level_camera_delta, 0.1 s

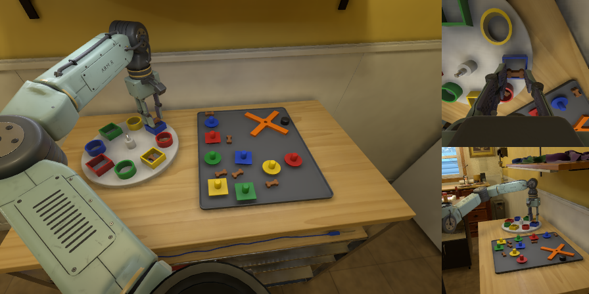R -226 404 540, 0 100 0, 58 0 81, 34. Base. Head -7 45. Camera 1347, 0 71 70, 100 0 0

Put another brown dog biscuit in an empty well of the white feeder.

R497501502501499501497 B500500500
